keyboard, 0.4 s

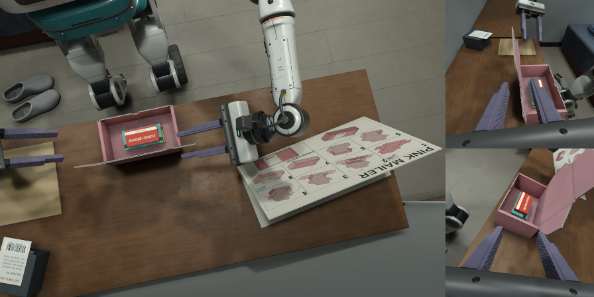R -432 854 141, 77 62 17, 38 -22 -90, 64. L -85 771 130, -86 50 -10, -20 -16 97, 40. Camera 997, 0 99 15, 100 0 0

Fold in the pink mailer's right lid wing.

R> d13 r9 s62 i15 e19 l12 x12
